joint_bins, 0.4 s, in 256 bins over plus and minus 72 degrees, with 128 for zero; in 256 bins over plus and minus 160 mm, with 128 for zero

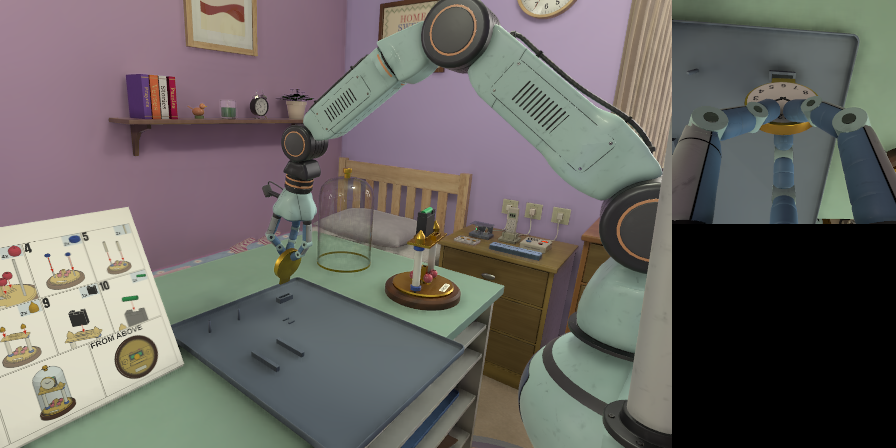R joints -11 39 84 -4 41 127, 610 113 981, 19 0 -98, -39 -92 -8, 10, tips 0 -13 144, 9 3 144, -15 8 147. Torso joints 316. Base. Camera -68 681 1298, 66 -70 -27, -72 -69 3

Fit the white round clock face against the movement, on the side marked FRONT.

127 121 120 128 145 100 0 128 128 128 128 128 128 128 128 128 128 128 128 128
